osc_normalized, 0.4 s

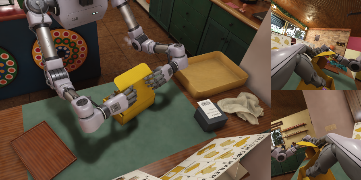R 517 -80 192, -57 72 -39, 56 69 45, 82, tips 15 -1 125, 25 97 125, 5 97 125, -15 97 122, -37 92 108. L 508 78 191, -46 -80 -39, -66 60 -45, 82, tips 15 1 125, 25 -97 126, 5 -97 125, -15 -97 122, -38 -95 107. Base. Camera 1038 -478 888, -51 47 -72, 63 77 5

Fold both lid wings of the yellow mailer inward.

[0.000, 0.000, 0.000, 0.000, 0.000, 0.000, -0.73, -0.008, -0.016, -0.006, 0.000, 0.000, 0.000, 0.000, 0.000, 0.000, 0.000, 0.000, 0.000, 0.000, 0.000, 0.000, 0.000, 0.000, 0.000, 0.000, 0.000, 0.000, -0.73, 0.007, 0.013, 0.000, 0.000, 0.000, 0.000, 0.000, 0.000, 0.000, 0.000, 0.000, 0.000, 0.000, 0.000, 0.000, 0.000, 0.000, 0.000]
